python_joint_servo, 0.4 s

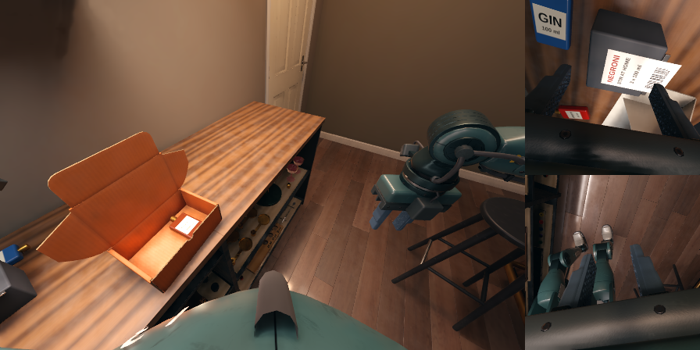R joints 103 67 -98 130 -84 90 62, 345 -251 1086, 1 0 -100, 0 -100 0, 40. L joints 82 102 -86 94 -101 101 -38, 243 632 1055, -28 18 -94, -50 -86 -1, 88. Torso joints 487. Base. Head 3 42. Camera 113 4 1422, 74 4 -67, 5 -100 0
right.servo_j([1.799, 1.175, -1.703, 2.265, -1.462, 1.571, 1.082])
right.gripper.move(0.040)
left.servo_j([1.437, 1.777, -1.499, 1.649, -1.768, 1.769, -0.669])
left.gripper.move(0.088)
torso.move(0.487)
base.move(0.000, 0.000, 0.000)
head.move(0.051, 0.733)

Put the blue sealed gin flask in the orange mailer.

right.servo_j([1.799, 1.175, -1.703, 2.264, -1.461, 1.571, 1.082])
left.servo_j([1.352, 1.586, -1.545, 1.209, -1.798, 1.600, -0.918])
head.move(0.051, 0.730)
